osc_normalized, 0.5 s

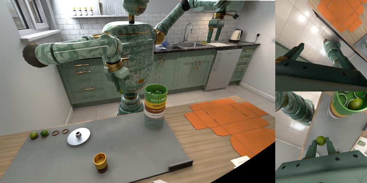R 335 -290 1069, -2 17 -99, 99 17 1, 30. L 424 392 1232, 0 0 -100, 0 -100 0, 110. Base. Camera 781 -557 1366, -66 55 -51, 64 77 -2

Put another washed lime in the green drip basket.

[0.328, 0.608, 0.199, 0.002, 0.000, 0.168, 0.47, 0.000, 0.000, 0.000, 0.000, 0.000, 0.000, -1.00, 0.000, 0.000, 0.000]
